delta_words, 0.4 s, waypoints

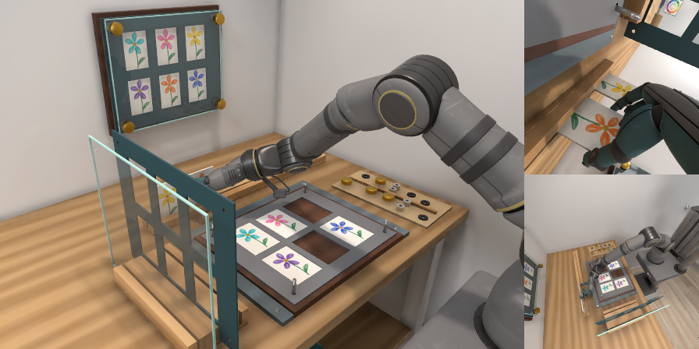R -117 443 823, -61 44 66, -73 0 -68, 43, tips 13 1 105, 13 77 106, 5 36 62. Base. Camera 511, 1 45 89, 100 -2 0

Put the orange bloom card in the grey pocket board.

R right 14 up 31 near 11 tipnear 4 ccw 2 tipright 1 close 16t500506500i500493500m500500498 B500500500
